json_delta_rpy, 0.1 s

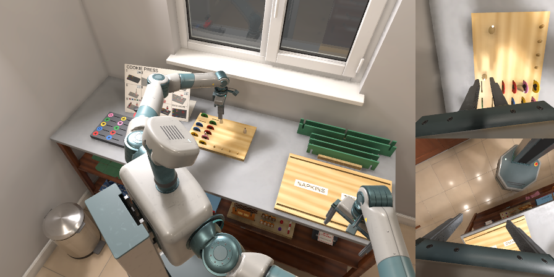R 470 -394 333, 0 0 -100, 0 100 0, 128. L 655 501 89, -1 0 -100, -79 -61 1, 30. Base. Camera -101 -451 1330, 36 53 -77, 80 -60 -4

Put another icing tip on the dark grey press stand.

{"right": {"position": {"x": -0.4, "y": 0.3, "z": 0.2}}}
